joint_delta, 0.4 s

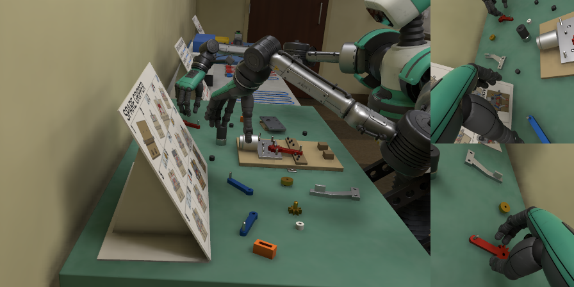R joints 94 38 -76 62 101 -64 -35, 677 -183 51, 0 0 -100, 58 81 0, 27, tips 15 26 125, 23 68 126, 7 68 125, -10 41 66, -22 39 59. L joints 77 58 -44 94 97 -82 -30, 553 243 132, 0 -1 -100, -49 87 -1, 96, tips 15 12 123, 21 -106 124, 4 -106 125, -13 -107 122, -28 -104 102. Torso joints 179. Base. Camera 606 1195 446, -1 -94 -35, -100 -1 5

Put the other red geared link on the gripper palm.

R480473486467516521452501t500499500i500500500m500500500r500500499l500500500 L499500499500500501500500 B500500500
